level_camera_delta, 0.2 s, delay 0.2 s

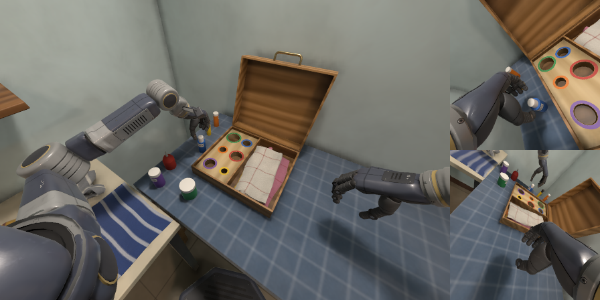R 301 367 169, 0 100 0, -69 0 72, 41, tips 15 19 124, 21 75 125, 4 75 125, -13 75 122, -27 78 109. L -101 421 508, 0 100 0, -53 0 -85, 52, tips 14 -13 124, 21 -80 126, 4 -80 125, -13 -80 122, -27 -83 109. Base. Head 11 46. Camera 530, 0 72 70, 100 0 0

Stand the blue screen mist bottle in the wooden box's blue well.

R500500500500500500501t500500500i500500500m500500500r500500500l500500500 L499525500t500500500i500500500m500500500r500500500l500500500 B500500500
